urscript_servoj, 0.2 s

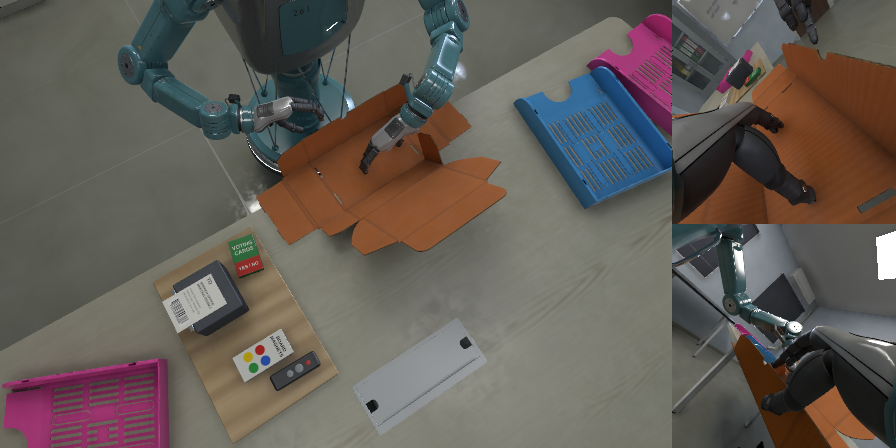R joints -15 37 10 134 108 -47 -69, 371 -156 832, 35 64 -69, 30 62 73, 61, tips 14 8 125, 21 84 126, 5 84 125. L joints 62 11 -51 86 65 -76 -34, 519 -33 765, 2 -3 -100, -6 100 -3, 96, tips 16 10 123, 21 -106 124, 4 -107 126. Torso joints 182. Base. Camera 902 -425 1744, -28 18 -94, 55 84 0
servoj([-0.2554, 0.6481, 0.1675, 2.3314, 1.8804, -0.8179, -1.2076]) # right
rq_move(93) # right
set_thumb([0.014, 0.008, 0.125]) # right
set_index([0.021, 0.084, 0.126]) # right
set_middle([0.005, 0.084, 0.125]) # right
servoj([1.0825, 0.1968, -0.8911, 1.4985, 1.1304, -1.3213, -0.5958]) # left
rq_move(0) # left
set_thumb([0.016, 0.010, 0.123]) # left
set_index([0.021, -0.106, 0.124]) # left
set_middle([0.004, -0.107, 0.126]) # left
set_torso([0.182])
set_base([0.000, 0.000, 0.0000])

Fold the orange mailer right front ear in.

servoj([-0.2673, 0.7846, 0.2806, 2.3158, 1.9345, -0.9258, -1.1458]) # right
rq_move(95) # right
set_thumb([0.015, 0.009, 0.125]) # right
set_index([0.021, 0.085, 0.126]) # right
servoj([1.0844, 0.1869, -0.9079, 1.4770, 1.1244, -1.3331, -0.5965]) # left
rq_move(23) # left
set_thumb([0.016, 0.007, 0.123]) # left
set_middle([0.006, -0.105, 0.126]) # left
set_base([0.000, 0.000, -0.0001])
